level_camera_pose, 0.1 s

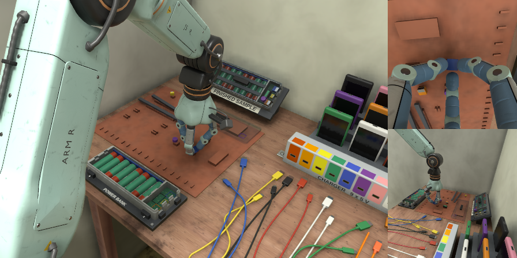R 19 565 651, -2 100 0, -96 -2 -27, 13, tips 0 -16 147, 13 8 147, -11 6 146. Camera 608, 2 62 78, 100 -4 0
R505641413498600500404498473013t500500500i500500500m500500500

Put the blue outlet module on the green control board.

R504641412506600495400506507000t500502499i498497498
